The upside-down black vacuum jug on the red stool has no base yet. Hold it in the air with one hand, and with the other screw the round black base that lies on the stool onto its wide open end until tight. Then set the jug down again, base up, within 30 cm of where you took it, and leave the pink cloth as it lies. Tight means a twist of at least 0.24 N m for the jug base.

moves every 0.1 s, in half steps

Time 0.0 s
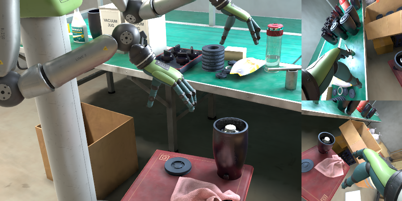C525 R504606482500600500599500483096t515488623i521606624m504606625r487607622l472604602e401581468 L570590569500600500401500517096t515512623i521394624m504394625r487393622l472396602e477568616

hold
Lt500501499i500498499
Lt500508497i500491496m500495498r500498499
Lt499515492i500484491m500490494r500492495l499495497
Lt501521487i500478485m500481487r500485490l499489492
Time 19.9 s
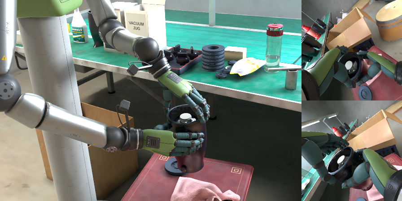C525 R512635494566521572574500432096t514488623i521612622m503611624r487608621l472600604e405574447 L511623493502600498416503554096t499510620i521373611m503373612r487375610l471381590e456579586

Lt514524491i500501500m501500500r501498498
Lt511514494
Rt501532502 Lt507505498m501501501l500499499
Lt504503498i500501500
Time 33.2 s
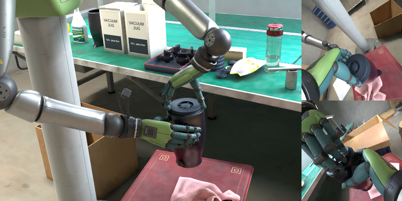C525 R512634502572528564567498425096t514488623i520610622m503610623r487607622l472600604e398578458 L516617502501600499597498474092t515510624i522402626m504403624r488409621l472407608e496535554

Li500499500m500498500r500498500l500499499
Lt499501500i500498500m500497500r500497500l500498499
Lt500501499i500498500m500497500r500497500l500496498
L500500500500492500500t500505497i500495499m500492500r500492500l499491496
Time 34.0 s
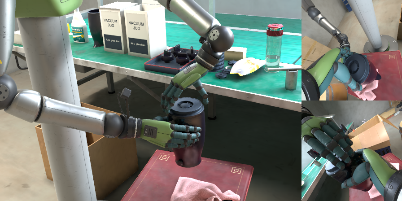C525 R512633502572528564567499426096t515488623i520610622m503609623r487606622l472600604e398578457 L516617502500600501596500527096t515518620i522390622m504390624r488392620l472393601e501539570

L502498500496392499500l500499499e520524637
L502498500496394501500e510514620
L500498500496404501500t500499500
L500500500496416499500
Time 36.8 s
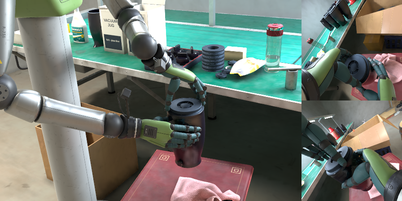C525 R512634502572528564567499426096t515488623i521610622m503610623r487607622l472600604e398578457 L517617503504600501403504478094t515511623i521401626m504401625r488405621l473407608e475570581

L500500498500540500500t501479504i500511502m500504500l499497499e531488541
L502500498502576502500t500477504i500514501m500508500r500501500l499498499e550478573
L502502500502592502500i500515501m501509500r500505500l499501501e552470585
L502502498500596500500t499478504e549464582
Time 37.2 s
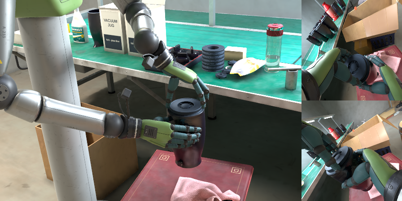C525 R512634501572528564567499426096t515488623i521610622m503610623r487607622l472600604e398578458 L517617503503600501403503523091t516509624i521403625m503403625r488406622l473406607e483565594

L500500498500596500500r500503500e544462573
Rt500527502i500473506r501488503 L500500498500596502500m501505501
L498502498500598502500
L497502496500594500500
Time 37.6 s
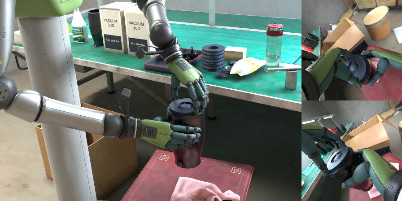C525 R512634501572528564567499425096t515488623i520610622m503610623r487607622l472600604e398578458 L517617502503600501443501582092t515510624i521403625m503403625r488409621l472408608e494555606

L498502498498584502500
L498500498498574502500
L498502498500566502500t498477504i499513501
L500502498500562502500
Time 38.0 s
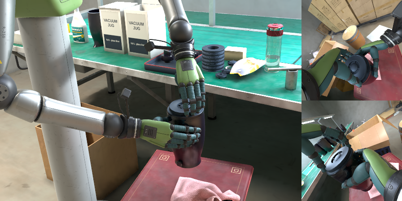C525 R512634501572528564567499425096t515488623i520610622m503610623r487607622l472600604e398578458 L517617502502600500495500600092t515510624i521403625m503403625r488409621l472408608e506539604

L500502498500562502500
L498502498500564502500
L496502499500574502500
R500498500500498498500 L496502499500580502500
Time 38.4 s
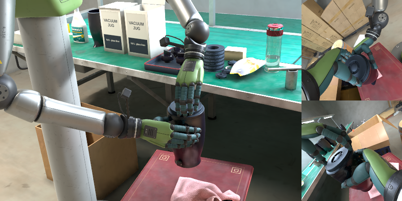C525 R512634501572528564567499425096t516488623i519610622m503609623r486606622l472600604e398578458 L517617502502600499542500591091t516509624i521403625m503403625r488409621l472408608e507538597

Rt497527502m501488502 L494502499500560502500t496478503i499514501m502506500
L496500499500526502500
hold
L498502498500502502500
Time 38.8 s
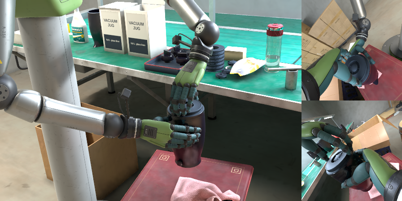C525 R512634501572528564567499425096t516488623i520610622m503609623r486606622l472600604e398578458 L516617502501600499564500577091t515510624i521403625m504404625r488409621l472408608e506539591

hold
hold
L498500500500518502500
Rt496527502 L498500500500536502500
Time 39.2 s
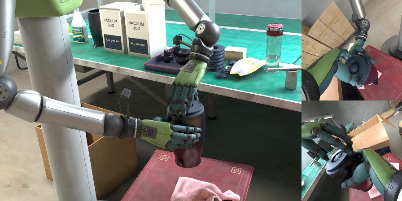C525 R512634501572528564567499425096t515488623i520610622m503609623r487606622l472600604e398578458 L516617502500600499568500573091t515510624i521404625m504404625r488409621l472408608e505539589

L498500498500530500500
hold
Lt495477504m502505501
L500500500500502502500
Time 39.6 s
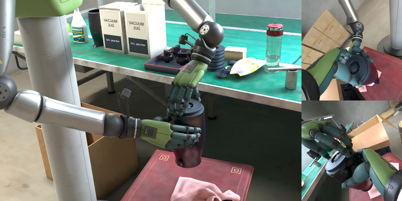C525 R512634501572528564566499425096t515488623i520610622m503610623r486606622l472600604e398578458 L516617502501600499576500565091t515510624i521404625m504404625r488409621l472408608e505539585

hold
hold
L498500500500518502500
L498500500500530502500
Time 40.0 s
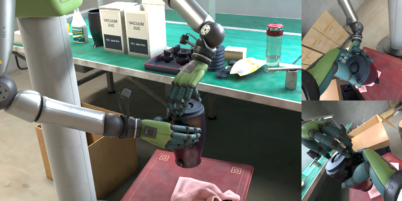C525 R512634501572528564566499425096t515488623i520610622m503610623r486607622l472600604e398578458 L516617502500600499579500561092t514510623i521404625m504404625r488409621l472408608e505539584

L498500498500522500500
Lt498478504
hold
Rt495526502i502473506
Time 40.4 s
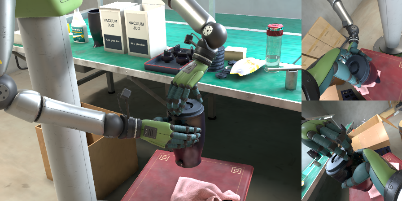C525 R512634501572528564567499425096t515488623i520610622m503610623r486607622l472600604e398578458 L516617502500600499584500553092t513510623i521404625m504403625r488409621l472408608e504539581

L500500498500504502500
L500500498500522502500e497490468
L498500498500538502500
L498500498500530502500
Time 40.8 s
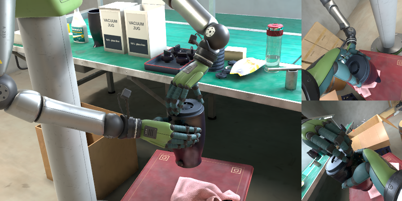C525 R512634501572527564567499425096t514488622i520610622m503610623r487607622l472600604e398578457 L516617502500600500591500541092t514510624i522404625m504404625r488409621l472408608e504538576

Lt498478504i498513501
hold
L498500500500502500500
hold
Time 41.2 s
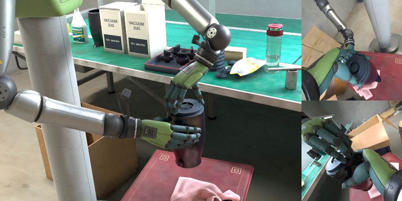C525 R512634501572528564567499425096t514488622i520610622m503610623r487607622l472600604e398578458 L516617502500600500593500537092t515510624i521404625m504404625r488409622l472408608e504537574

hold
L500500498502522502500
Rt497526502 L498500500502540502500
L498500498500530500500
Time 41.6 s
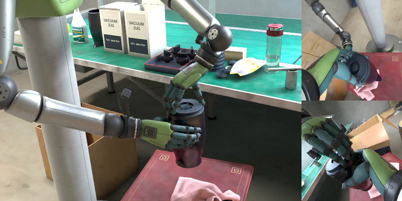C525 R512634501572527564567499425096t514488622i520610622m503610623r487607622l472600604e398578458 L516617502500600500597500523092t515510624i521404625m504404625r488409622l472408608e502537569

hold
L500500500500504502500
hold
hold
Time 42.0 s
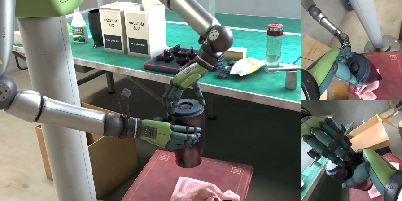C525 R512634501572527564566499425096t514488623i520610622m503610623r487607622l472600604e398578458 L516617502500600500598500519091t516510624i521404625m504404625r488409622l472408608e501537567

L498500500500518500500
L496500501502532500500t494478504
L498500500502524502500
hold
